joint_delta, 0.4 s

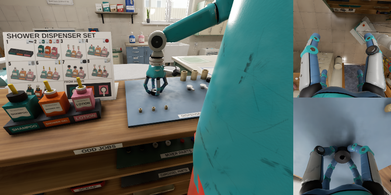R joints 22 87 -46 105 81 -66 -19, 346 -509 25, 0 0 -100, 73 68 0, 37, tips 0 -25 123, 27 0 123, 0 26 123, -25 0 123. L joints 80 67 -51 103 -78 108 -34, 436 285 323, 0 0 -100, 0 -100 0, 126, tips 0 73 123, 73 0 123, 0 -73 123, -73 0 123. Torso joints 543. Base. Head -58 31. Camera 124 -76 280, 45 -73 -52, -85 -53 0

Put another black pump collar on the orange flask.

R502503502504503497502482t500511496i485500495m500484494r515500494 B500500500
